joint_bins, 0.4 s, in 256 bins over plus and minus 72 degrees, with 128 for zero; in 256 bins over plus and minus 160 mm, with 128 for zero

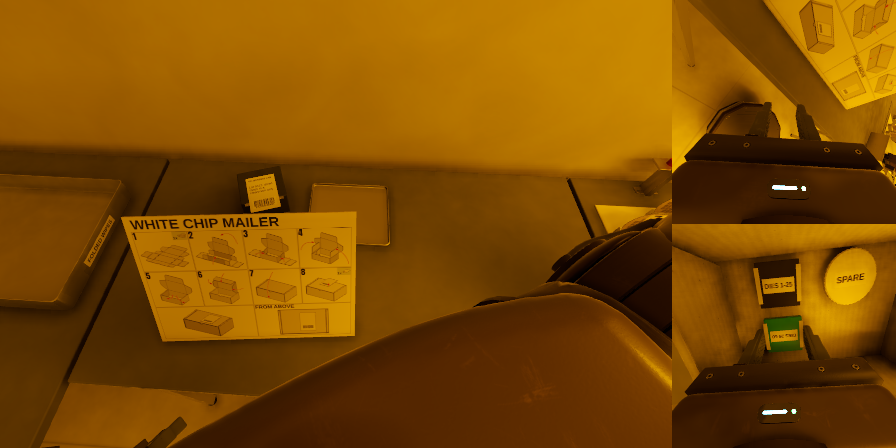R joints -11 98 -97 105 23 -11 -53, 15 -521 19, 9 -8 -99, -65 -76 0, 53. L joints 43 88 -118 127 13 -7 -82, 259 207 88, 42 -52 -74, 0 -82 57, 35. Torso joints 850. Base. Camera 114 -34 748, 49 -26 -83, -47 -88 0

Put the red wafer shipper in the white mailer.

127 133 127 132 129 128 127 157 128 128 128 128 128 128 128 81 128 128 128 128
